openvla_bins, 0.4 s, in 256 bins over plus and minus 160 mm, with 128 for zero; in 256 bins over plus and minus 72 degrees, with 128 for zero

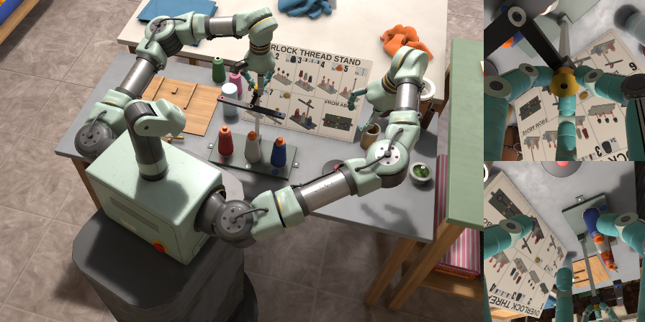R 355 -130 1348, -26 46 85, -92 15 -37, 67, tips 0 -41 147, 36 21 147, -36 21 147. L 53 -232 1439, 1 59 81, -90 -35 27, 20, tips 0 18 146, 15 -10 146, -16 -6 146. Base. Camera 1321, -1 -59 -81

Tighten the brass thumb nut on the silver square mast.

128 128 128 128 128 128 121 128 128 128 128 128 128 128 128 128 128 128 128 129 168 182 9 128 128 128 129 130 127 130 124 127 128 128 128
